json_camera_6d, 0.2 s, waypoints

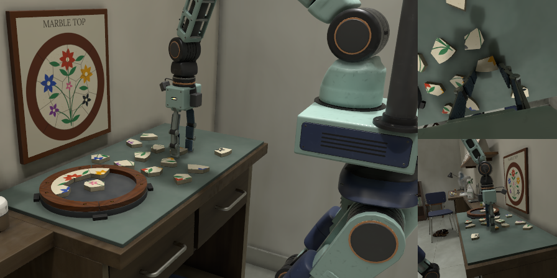R -76 24 1327, -4 95 31, 49 -25 83, 64. Base. Camera 468, 4 -95 -31
{"arm": {"position": [-0.076, 0.024, 1.327], "rotation": [-0.868, -0.184, 0.460, 0.494, -0.249, 0.833], "gripper": 0.064}, "base": [0.000, 0.000, 0.000]}

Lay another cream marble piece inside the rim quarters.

{"arm": {"position": [-0.076, 0.016, 1.325], "rotation": [-0.868, -0.184, 0.461, 0.495, -0.249, 0.833], "gripper": 0.072}, "base": [0.000, 0.000, 0.000]}
